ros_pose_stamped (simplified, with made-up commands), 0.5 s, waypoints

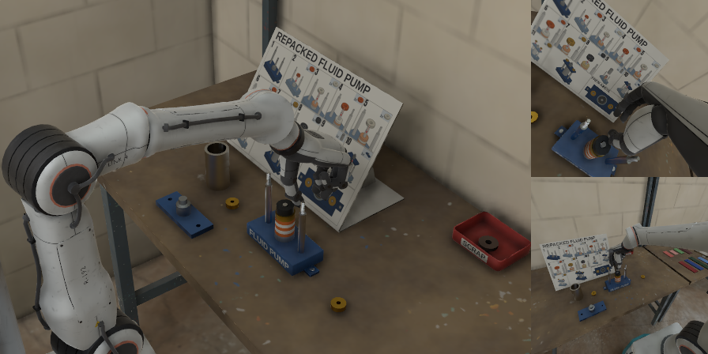R 560 135 120, 1 1 -100, 99 17 1, 35, tips 26 45 175, 33 101 178, 9 101 178, -14 57 94, -30 56 84. Base. Camera -153 -884 1104, 41 68 -60, 86 -52 0
pose: {position: {x: 0.5599, y: 0.1347, z: 0.1198}, orientation: {x: -0.645, y: -0.765, z: -0.004, w: 0.000}}
gripper: {position: 0.0348}
thumb: {thumb_x: 0.0262, thumb_y: 0.0450, thumb_z: 0.1746}
index: {index_x: 0.0335, index_y: 0.1011, index_z: 0.1780}
middle: {middle_x: 0.0093, middle_y: 0.1012, middle_z: 0.1780}
ring: {ring_x: -0.0140, ring_y: 0.0572, ring_z: 0.0936}
little: {little_x: -0.0303, little_y: 0.0557, little_z: 0.0842}
base: {forward: 0.0000, left: 0.0000, turn_left: 0.000}

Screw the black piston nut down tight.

pose: {position: {x: 0.5287, y: 0.1607, z: 0.1182}, orientation: {x: -0.640, y: -0.768, z: -0.002, w: 0.001}}
gripper: {position: 0.0544}
thumb: {thumb_x: 0.0188, thumb_y: 0.0249, thumb_z: 0.1771}
ring: {ring_x: -0.0140, ring_y: 0.0573, ring_z: 0.0935}
little: {little_x: -0.0300, little_y: 0.0556, little_z: 0.0844}
base: {forward: 0.0003, left: -0.0002, turn_left: 0.000}
